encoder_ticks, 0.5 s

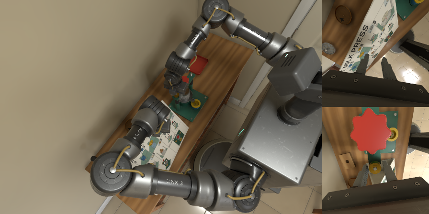R joints 109 2 -116 99 -63 15 88, 486 -34 1058, 0 0 -100, -99 -15 0, 40. L joints 119 30 -111 128 -70 16 -57, 425 201 1131, 0 0 -100, -89 -45 0, 35. Torso joints 840. Base. Camera 191 359 1993, 32 -28 -91, -82 -56 -11
3289,2074,732,3178,1335,2221,3047,40,3403,2391,785,3504,1251,2230,1398,35,840,0,0,2048

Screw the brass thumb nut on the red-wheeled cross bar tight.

3349,2046,640,3196,1450,2253,2350,40,3404,2391,785,3504,1251,2231,1399,35,839,0,0,2048
